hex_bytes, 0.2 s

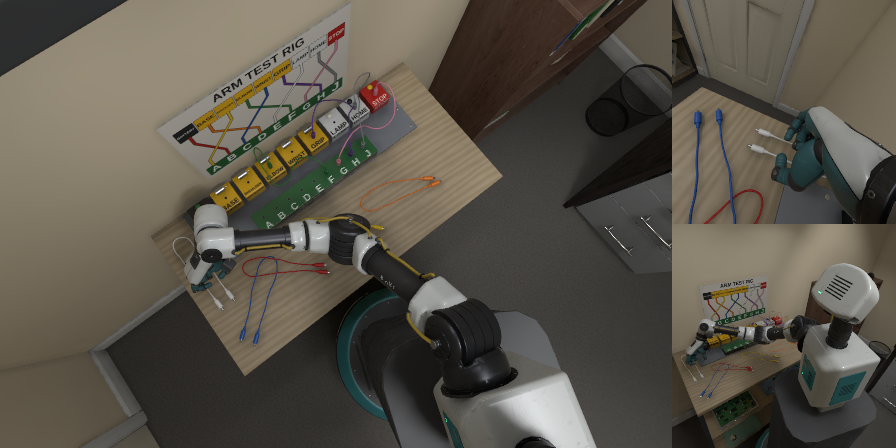R -311 1023 44, 21 95 -24, -80 2 -60, 11, tips 17 28 107, 17 66 108, 6 43 74, -10 40 66, -22 39 59. Base. Camera 1096, 1 98 19, 100 -1 0

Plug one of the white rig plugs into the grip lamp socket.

80984F88B8159BF786E13800800800800800800800800800800800800800800800800800800
